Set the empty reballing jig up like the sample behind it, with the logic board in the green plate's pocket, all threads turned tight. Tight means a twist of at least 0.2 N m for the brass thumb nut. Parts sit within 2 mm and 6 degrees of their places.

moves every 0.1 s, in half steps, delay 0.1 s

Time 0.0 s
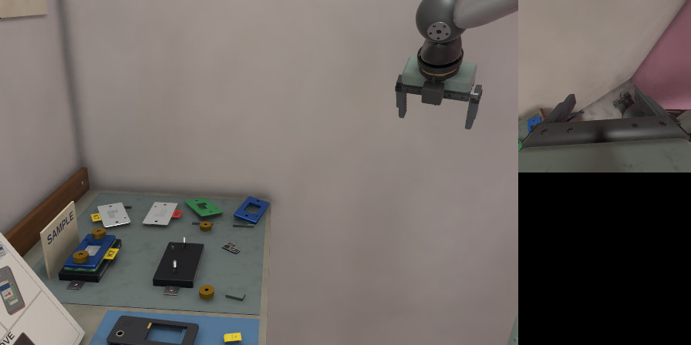C522 R580550451530581550586500448110e620470360

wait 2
R496504495498504504500
R490510490499510511500
R482518484498516517500
R474524477496522524500
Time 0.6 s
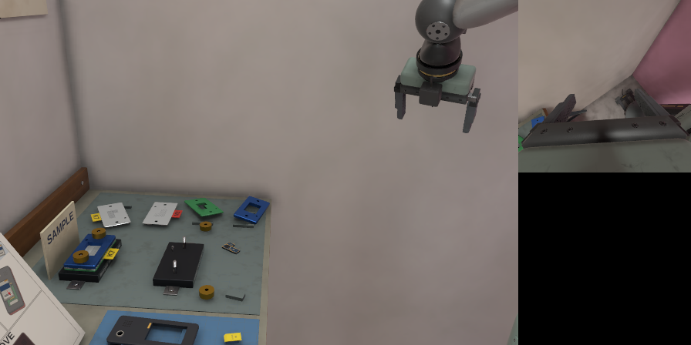C522 R579551449528583548583505444110e620470360

R466528473494528531500
R460532465493536536500
R452534459490544539500
R446534454486550544500
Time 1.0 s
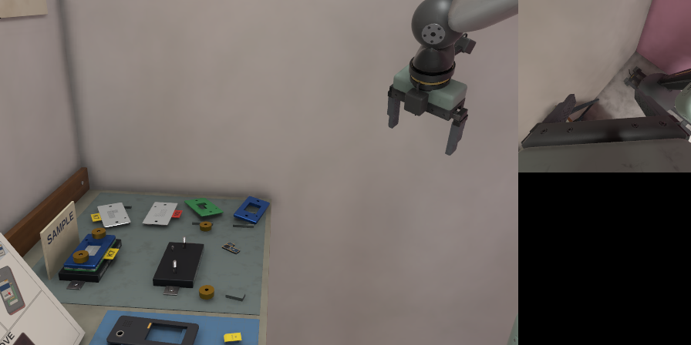C522 R571558442517591538563520425110e620470361

R440532450483558546500
R435530447479566547500
R428528445476572547500
R424522443470578546500
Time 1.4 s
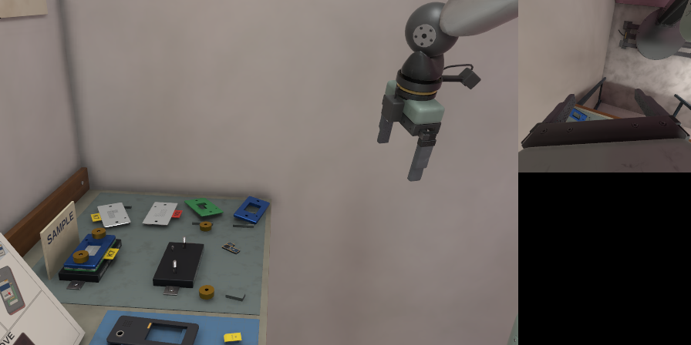C522 R557565431498598522514522403110e618470362

R423514444465582546500
R422508447462588543500
R422504450457592539500
R423498454453592537500
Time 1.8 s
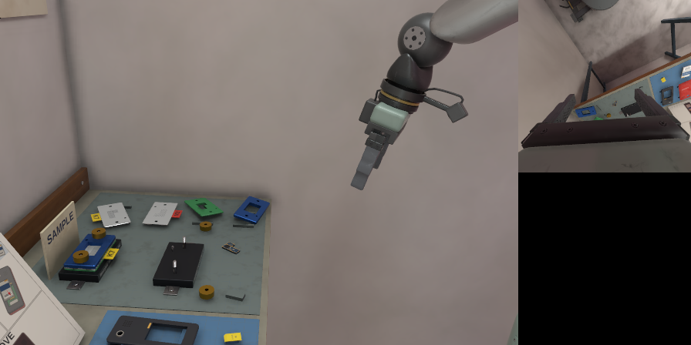C522 R540568419474596505448490415110e617470364

R423492461448594534500
R427488466444594532500
R433488474441592529500
R441486480439590523500
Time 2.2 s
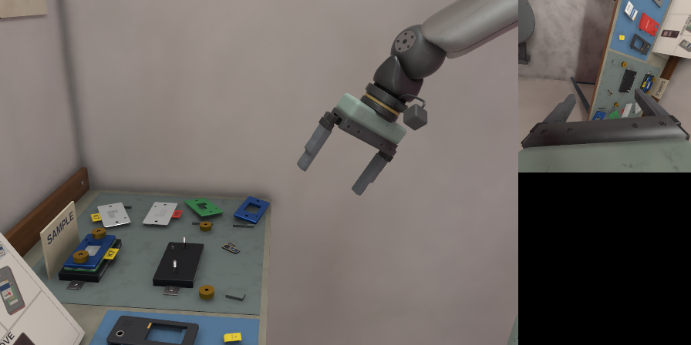C522 R523566411450586495416450480110e615470365

R446484487438586521500
R453484492439580520500
R461488495440576517500
R466490499443570515500
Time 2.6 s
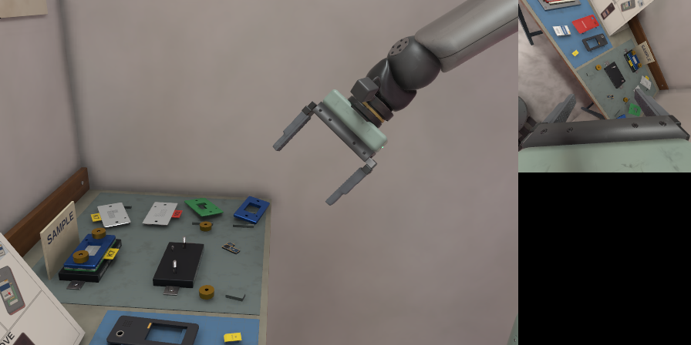C522 R512563408434575495436448557110e613470367

R471492502446564512500
R477494506450556511500
R482496506456550509500
R487496506462542507500
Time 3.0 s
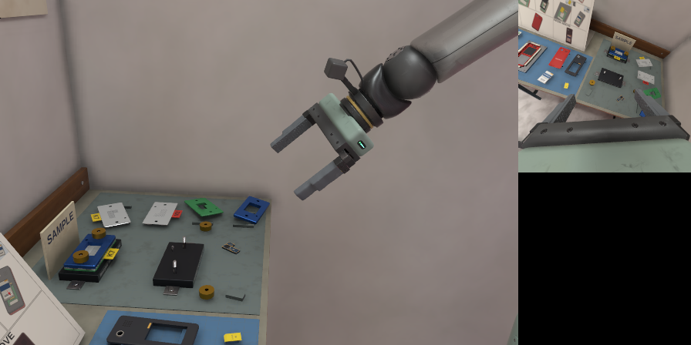C522 R506562409426568500477476594110e611470368

R490496503469534506500
R492498503477526506500
R494500502482518504500
R497500502488510502500
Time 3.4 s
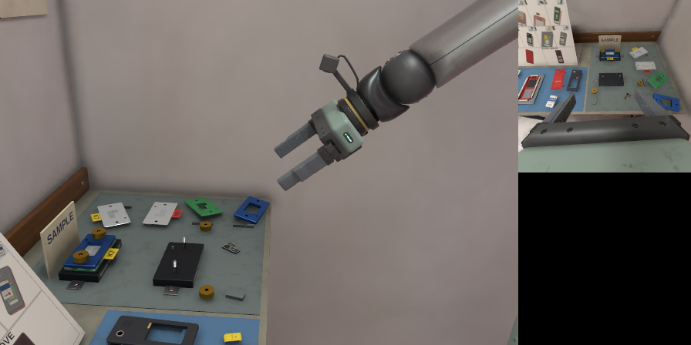C522 R504561410424564503502497600110e611470368

hold
R500500500
hold
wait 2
B500493500
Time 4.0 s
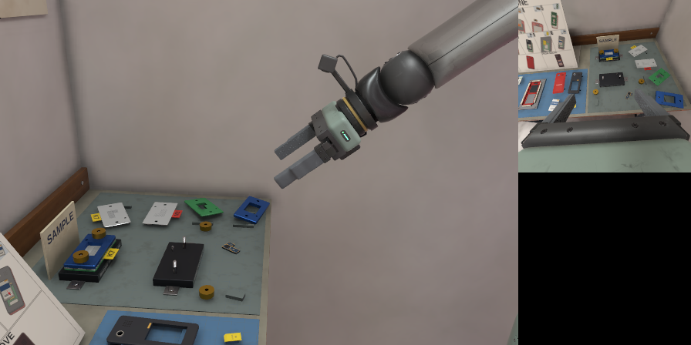C522 R504561410424564503504500600110e610470369

B500479500
R501500504500502500500 B500463500
B500452500
B500446500
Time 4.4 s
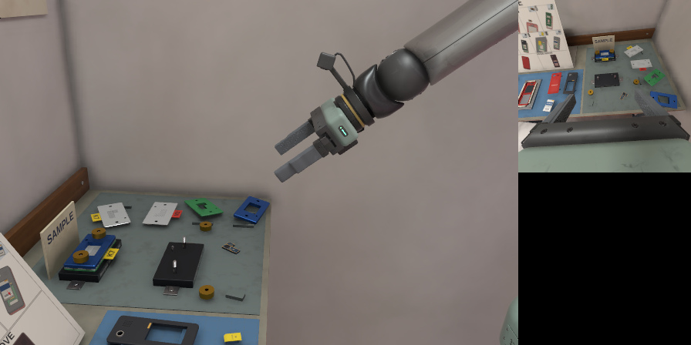C522 R504561418424564504505500600110e611470377

B500445500
B500449500
B500458500
B500472500
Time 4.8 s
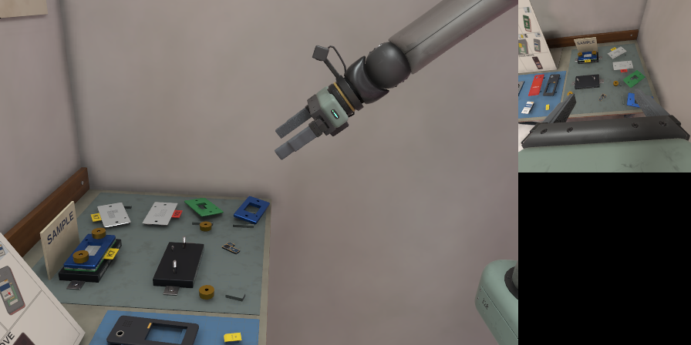C522 R505561443424564504505500600110e612470401

B500487500
hold
hold
hold
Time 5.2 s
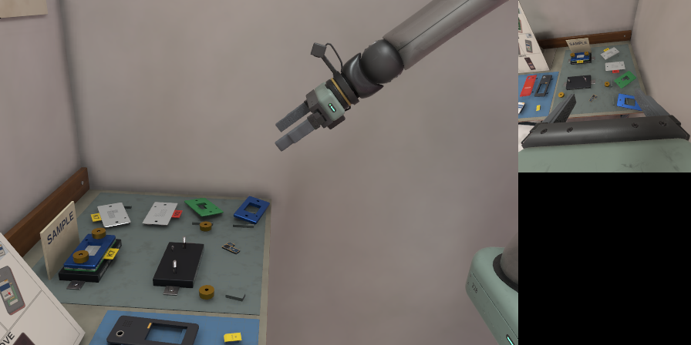C522 R506561450424564504505500600110e612470409

hold
hold
R488514507499508496500
R474532515499518493500
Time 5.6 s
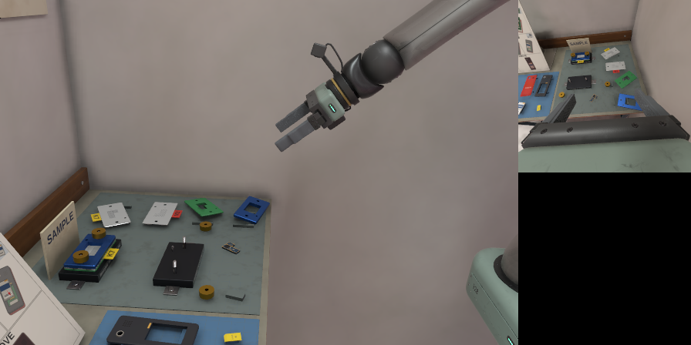C522 R505561450424565505506500600110e612470408

R459550525497530490500
R452558530496538488460
R456552528497532492460e433518528
R468542520496524495460e438516503
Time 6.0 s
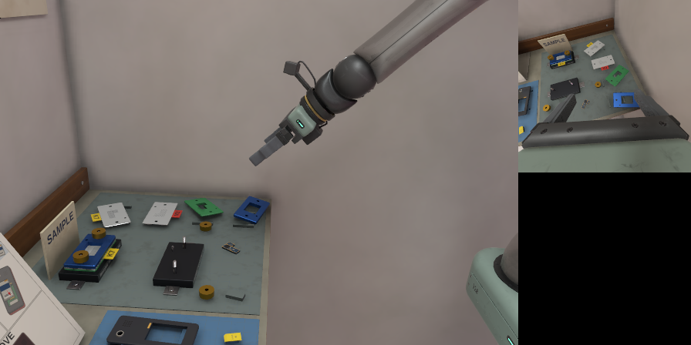C522 R496572456432571519529501596093e602473415

R474536515498522494489e438516480
R471534518499522496500e433518467
R469536519499524498500e427524456
R469536522498524501500e423530448
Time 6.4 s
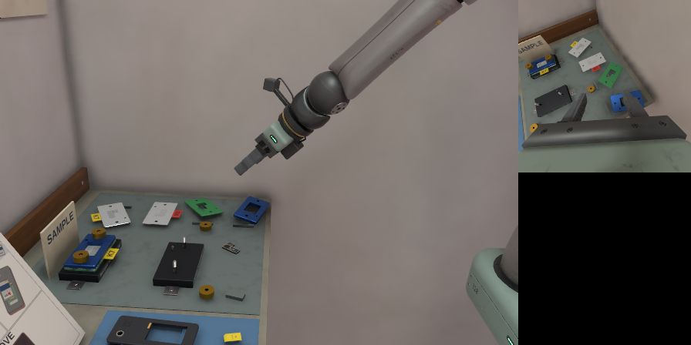C522 R490581460438573529545502589067e587476413

R466536522501524502500e423536448
R463542524501528502500e416548442
R454556529501536504500
R444566532505542509500
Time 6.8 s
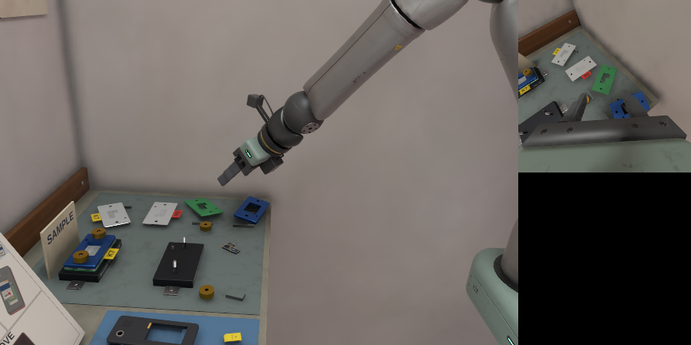C522 R482591465445573541562503578067e570485402

R443568535509542511500
R450562530510538510500
R463550524508530507500
R477534516507520505500
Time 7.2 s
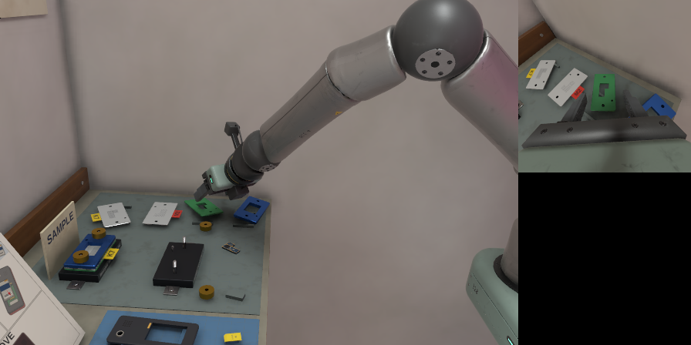C522 R470604472455567560582504557067e547508385

R490516510502510503500
hold
hold
hold
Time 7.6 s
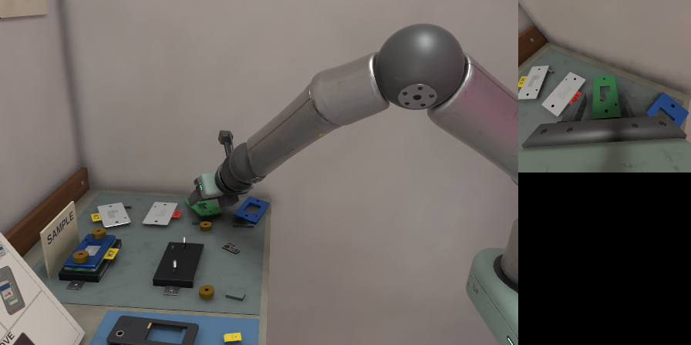C522 R468607473458565564586505551067e542516382

R493508511
R487514523
R487518523
R492514516
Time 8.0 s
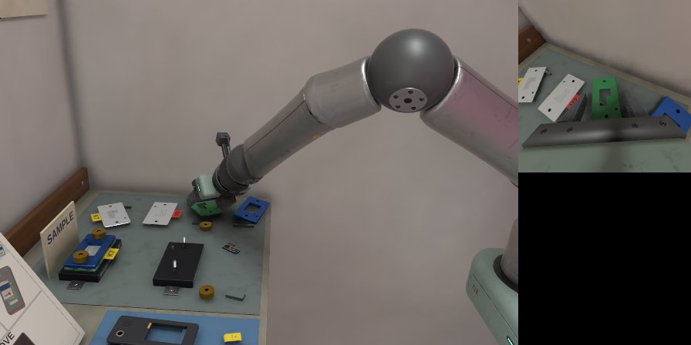C522 R466610477458565564586505551067e540517384

R495514509
R497514505
hold
hold
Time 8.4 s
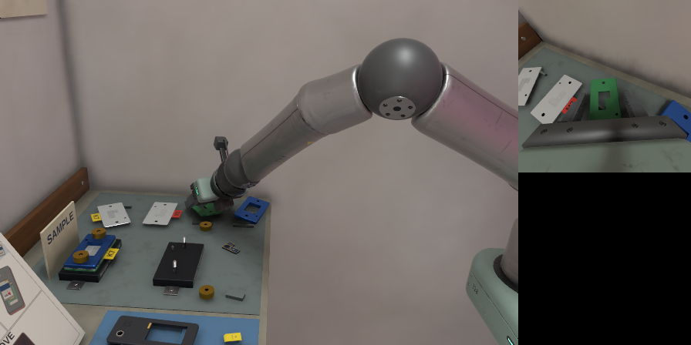C522 R465612478458565564586505552067e538520387

R500500500500500500481
hold
hold
hold
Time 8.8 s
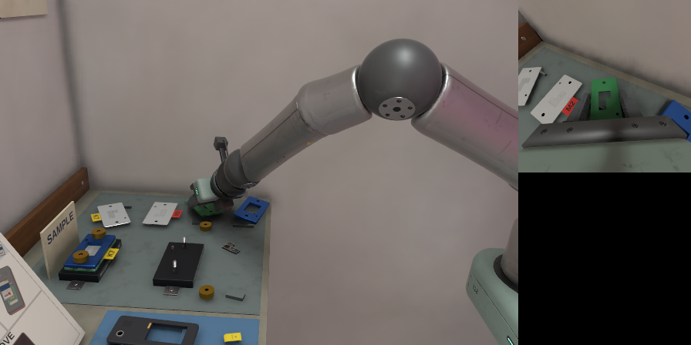C522 R465612478458565564586505552055e538521387

hold
R500500500500500500492
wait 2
R503484488
R507466477
R511454466
R512454460e534456481
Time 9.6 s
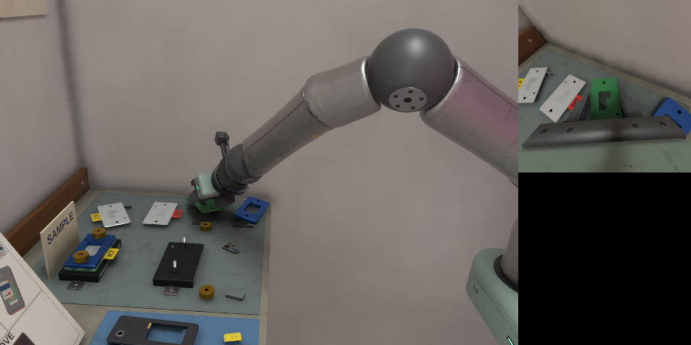C522 R466608475458565563585505552055e540517385

R514460453e535458477
R513468446500496500500e534466468
R512480424500486500500e537472453
R511492404499476498500e541478442
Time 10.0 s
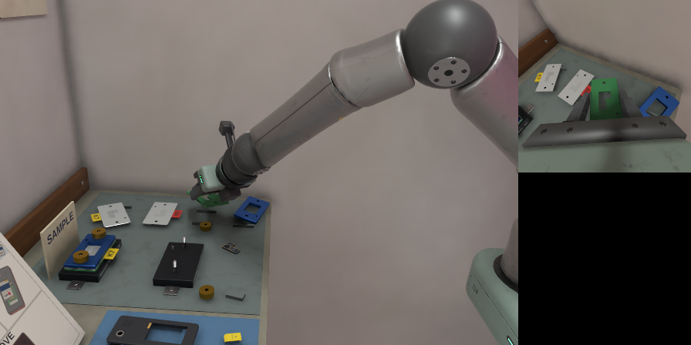C522 R469599463456565562584505554055e548509379

R511498392498466497500e544482440
R510500390496458495500e545482447
R509502401496450495500e539482462
R510504416498444494500e529482479
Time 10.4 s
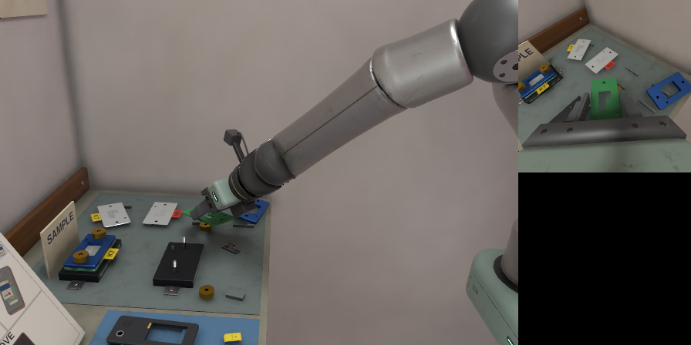C522 R472599440442567546566504575055e558504366

R509502437499444496500e517482499
R510502454499444496500e506482521
R509502473499442496500e496480544
R509500485499442496500
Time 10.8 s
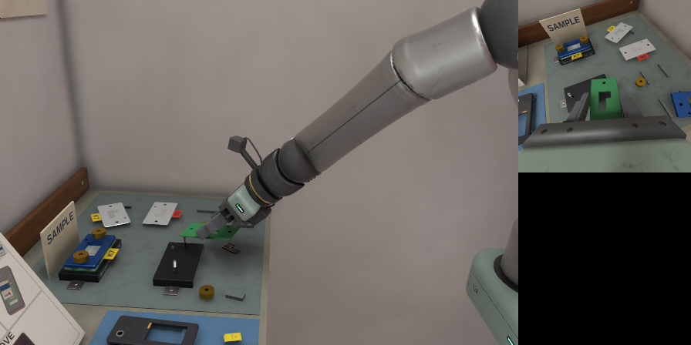C522 R474599427431570518528503596055e562501365

R509500495499444498500
R507502502500444500500
R506502508500442500500
R509502511500442500500e462518555
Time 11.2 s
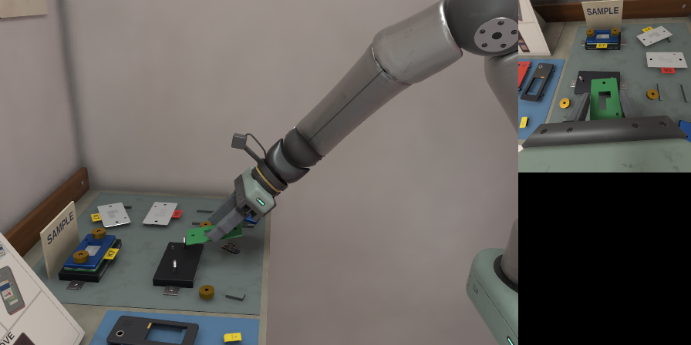C522 R476600426430571488485502599055e558499376

R510500513500444503500e461526554
R507500512499444506500e461528557
R506500511497444505500e462532561
R506502508497444505500e463534560
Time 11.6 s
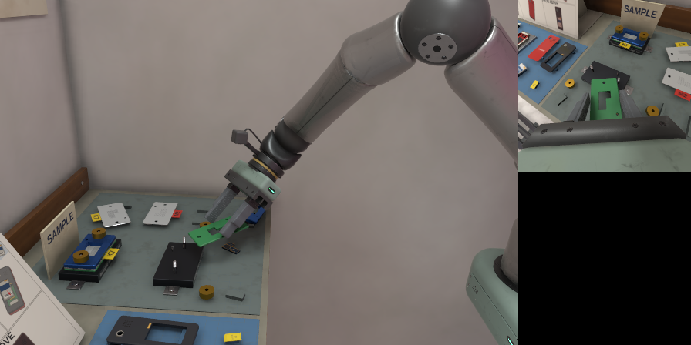C522 R477600428440569459444501583055e550503389

R507502505495444507500e466538557
R507500502494444505500e467542554
R506500501494444505500
R505500496492444506500
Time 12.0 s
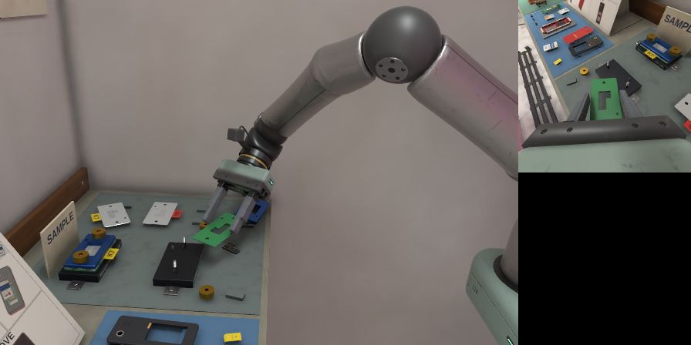C522 R479600429461565434414501552055e542512401

R505502496491450505500
R505502493492454503500
R503500490494460502500
R501500492493470501500e492522532
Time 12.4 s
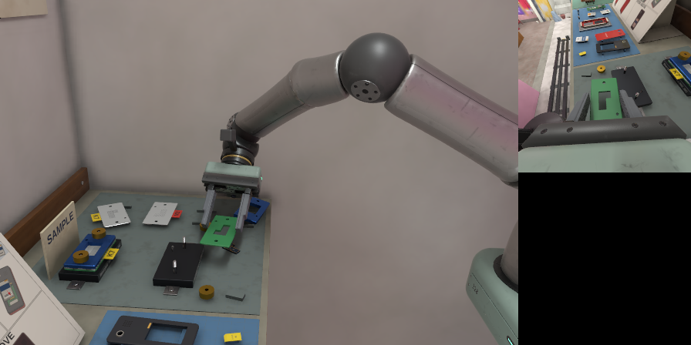C522 R480600428487560421401500516055e537521411

R502500496496482501500
hold
hold
hold
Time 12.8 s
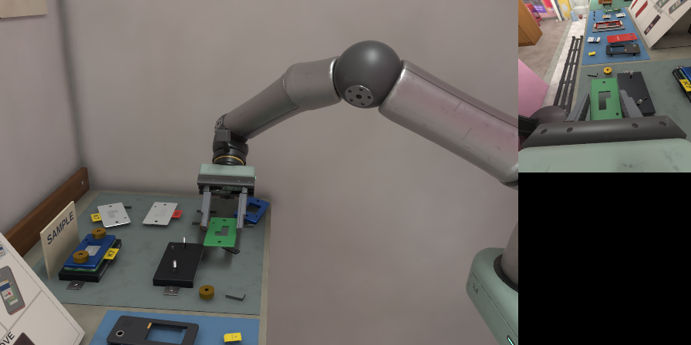C522 R480600427496558418400500504055e536524415

R484500492e502500512
R468500482e502502516
R453502476
R442502472
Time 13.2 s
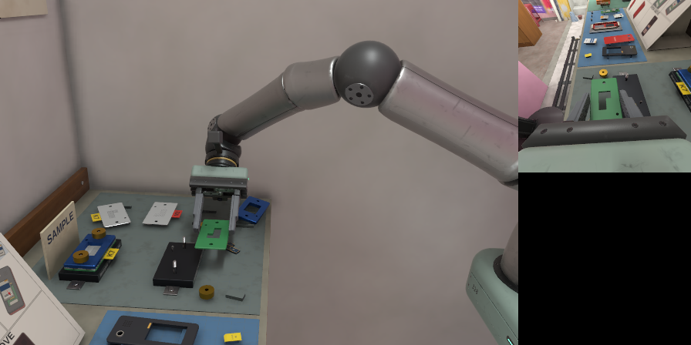C522 R476600424496558418400500504055e536524417

R438502470498502501500
R445502472
R462508481
R480516491
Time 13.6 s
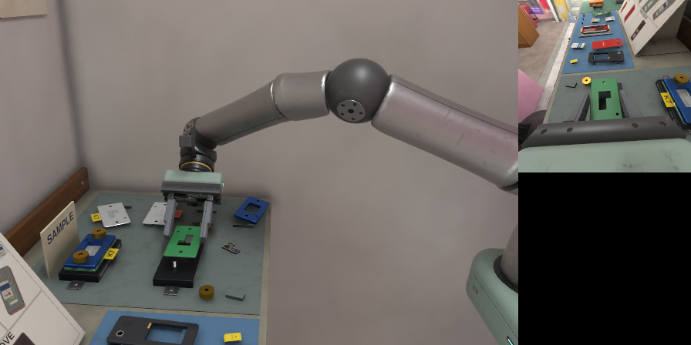C522 R463601418496557418400500505055e533531418

R492518496
R499516498
R500510500
hold
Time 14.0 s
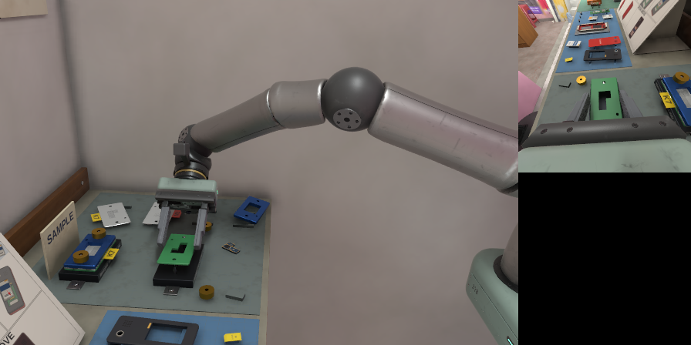C522 R462604418495557418400499505055e532534418

hold
R500500500
hold
R502504499502500499500
R502506499504500499500
R500508500504500499500
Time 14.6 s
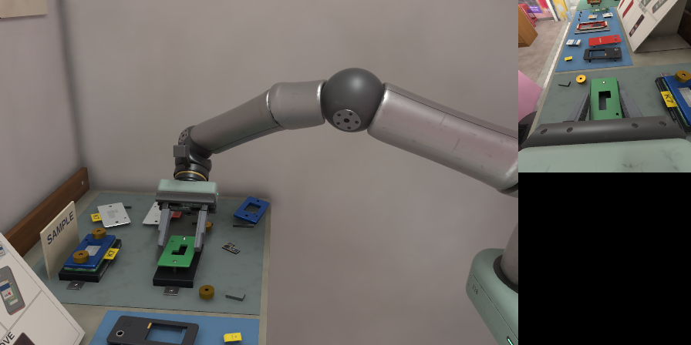C522 R462605418496558419400500505055e532535418

R500508500
R500510500
R500508500
hold
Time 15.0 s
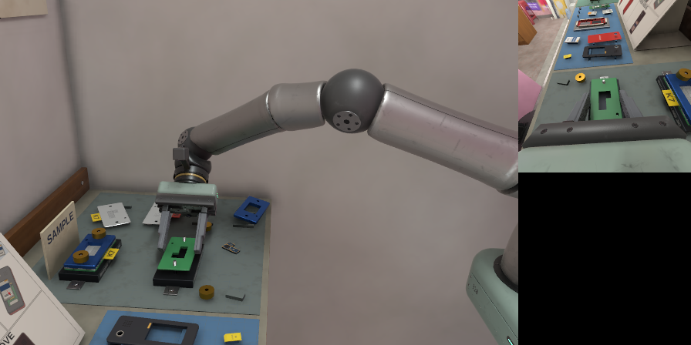C522 R462606418496559419400500505055e532535417

hold
R498504501500500500500
R500500503
R499500506
R500500503
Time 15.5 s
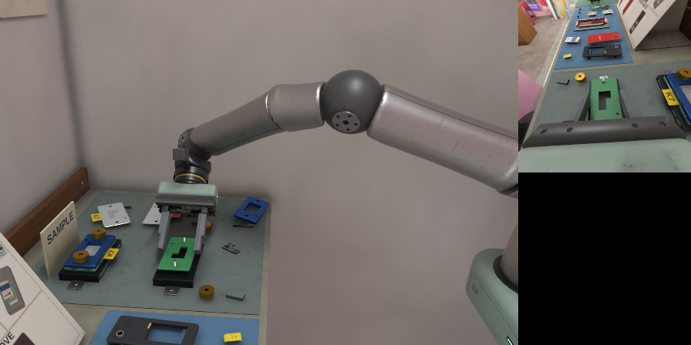C522 R462607418496559419400500505055e532535418

R500502503
R500504500500502500500
hold
hold
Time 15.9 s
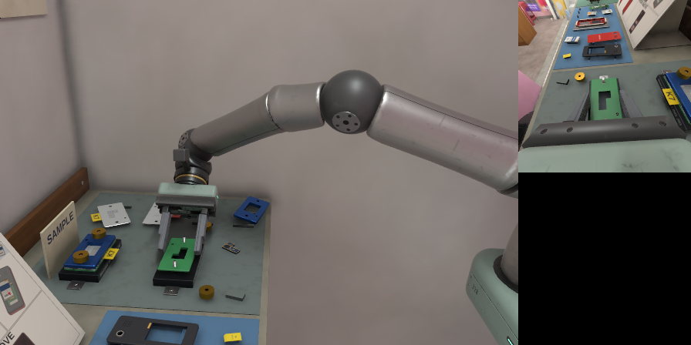C522 R462607418495559419400500506055e532535418

hold
R498504501
R500510500498500501500
R500514500
R500512500
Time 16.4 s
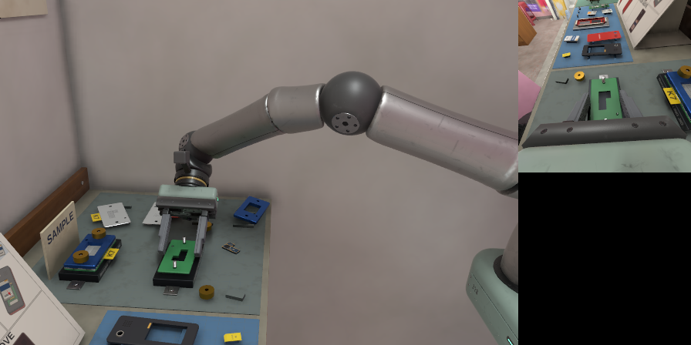C522 R462609418495558419400499506055e532536418

R500508500500502500500
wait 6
R499502498
hold
hold
R500502500500500500510
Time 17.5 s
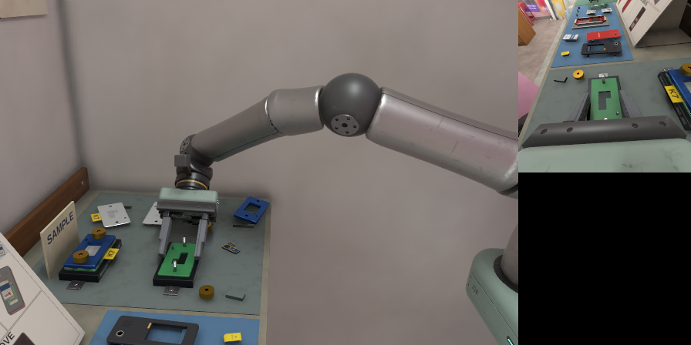C522 R462610418495558419400499506055e532537418

hold
hold
hold
R504490502
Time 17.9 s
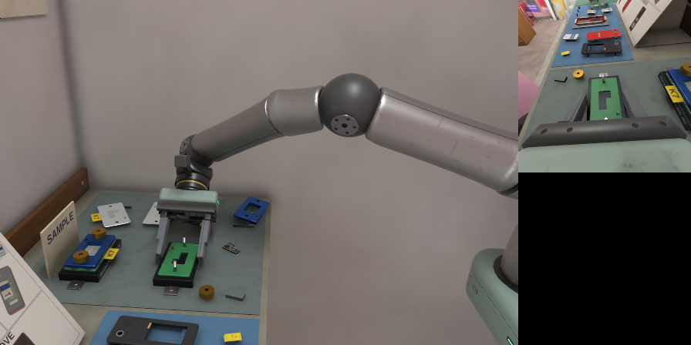C522 R462610418495558419400499506065e531537419

R517472505e505474491
R527460512500508500500e513452484
R535460518500520500500
R532470521502536499500
